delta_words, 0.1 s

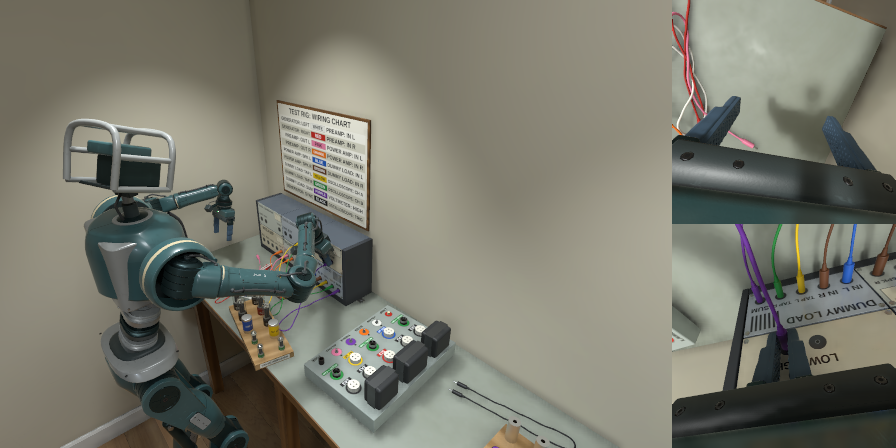R -51 804 1308, 30 92 25, -64 0 77, 11. L -516 820 1582, -15 98 -14, -70 0 72, 98. Base. Camera 1779, -1 44 90, 100 2 0

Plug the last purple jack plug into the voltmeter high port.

R right 10 away 8 tipaway 1 tipright 1 close 10 L right 1 down 1 away 1 tipaway 0
